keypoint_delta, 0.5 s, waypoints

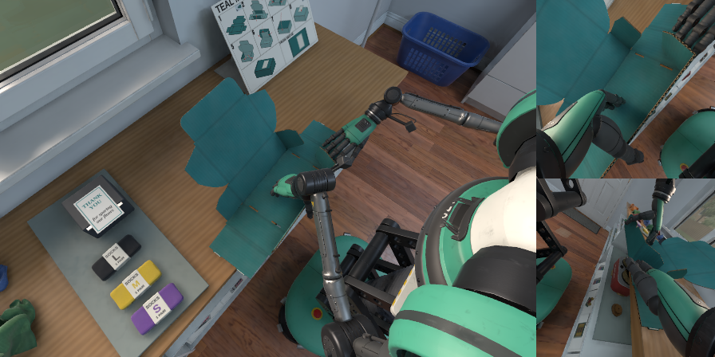R 288 781 500, -17 98 -13, -77 -22 -60, 29, tips 56 104 74, 27 143 97, 6 152 103, -18 145 98, -40 123 85. L 105 730 303, 17 95 -24, 54 -30 -78, 96, tips 15 9 123, 21 -104 125, 4 -106 125, -13 -107 122, -28 -105 102. Base. Camera 1545, 3 89 46, 100 -3 0

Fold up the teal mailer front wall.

R419513508492500490505491467t499501500i500499500m497501498r500500500l500499501 L494516502509488492510501487t500499500i500499500m498483497r500500500 B500500500
